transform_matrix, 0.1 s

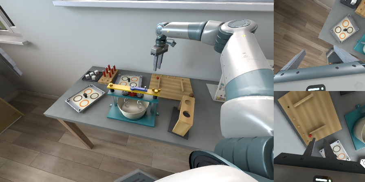R 702 -427 156, -1 0 -100, -34 94 1, 36. L 679 387 312, 0 0 -100, 0 -100 0, 128. Base. Head -22 44. Camera 132 -31 566, 66 -27 -70, -37 -93 0
right matrix: -0.940 -0.340 -0.008 0.702 -0.340 0.940 0.004 -0.427 0.007 0.006 -1.000 0.156; gripper: 0.036
left matrix: 1.000 0.001 -0.001 0.679 0.001 -1.000 0.000 0.387 -0.001 0.000 -1.000 0.312; gripper: 0.128
base: 0.000 0.000 0.000
head: -0.384 0.767

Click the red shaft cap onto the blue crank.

right matrix: -0.973 -0.231 -0.001 0.731 -0.231 0.973 0.002 -0.467 0.000 0.002 -1.000 0.113
left matrix: 1.000 0.001 -0.002 0.679 0.001 -1.000 0.000 0.387 -0.002 0.000 -1.000 0.312
head: -0.381 0.767
